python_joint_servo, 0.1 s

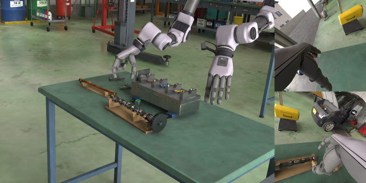R joints 9 15 86 -18 -75 76, 507 -460 161, 16 5 -99, 33 -95 0, 38, tips 15 10 124, 24 83 125, 5 43 74, -11 41 66, -27 38 59. L joints 59 -18 21 157 46 -156, 705 -47 209, 0 0 -100, -100 0 0, 96, tips 15 12 123, 26 -105 124, 5 -106 125, -16 -106 122, -40 -102 103. Torso joints 620. Base. Camera 1891 71 609, -90 -30 -33, -34 94 6
right.servo_j([0.157, 0.258, 1.502, -0.314, -1.306, 1.329])
right.gripper.move(0.038)
right.move_thumb(0.015, 0.010, 0.124)
right.move_index(0.024, 0.083, 0.125)
right.move_middle(0.005, 0.043, 0.074)
right.move_ring(-0.011, 0.041, 0.066)
right.move_little(-0.027, 0.038, 0.059)
left.servo_j([1.025, -0.312, 0.359, 2.733, 0.799, -2.729])
left.gripper.move(0.096)
left.move_thumb(0.015, 0.012, 0.123)
left.move_index(0.026, -0.105, 0.124)
left.move_middle(0.005, -0.106, 0.125)
left.move_ring(-0.016, -0.106, 0.122)
left.move_little(-0.040, -0.102, 0.103)
torso.move(0.620)
base.move(0.000, 0.000, 0.000)

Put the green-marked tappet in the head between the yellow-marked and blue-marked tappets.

right.servo_j([0.070, 0.316, 1.570, -0.167, -1.163, 1.129])
right.gripper.move(0.042)
right.move_thumb(0.015, 0.007, 0.124)
right.move_index(0.024, 0.086, 0.125)
right.move_ring(-0.012, 0.041, 0.066)
left.servo_j([1.024, -0.313, 0.361, 2.732, 0.799, -2.729])
